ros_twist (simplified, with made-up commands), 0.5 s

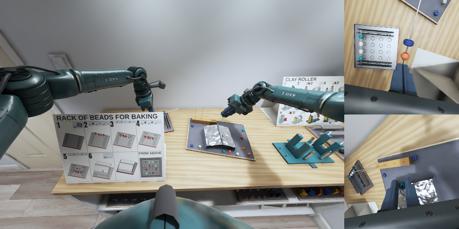R 614 -313 131, 29 42 -86, -17 -86 -48, 15. L 582 71 170, 2 -21 -98, -100 -7 0, 1. Base. Camera 114 -4 572, 76 -3 -65, -4 -100 0

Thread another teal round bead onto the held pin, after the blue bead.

right_twist: {linear: {x: -0.029, y: 0.205, z: 0.070}, angular: {x: 0.72, y: 0.00, z: 0.05}}
right_gripper: {position: 0.012}
left_twist: {linear: {x: 0.000, y: 0.000, z: 0.000}, angular: {x: 0.00, y: 0.00, z: 0.00}}
left_gripper: {position: 0.000}
cmd_vel: {linear: {x: 0.000, y: 0.000}, angular: {z: 0.000}}
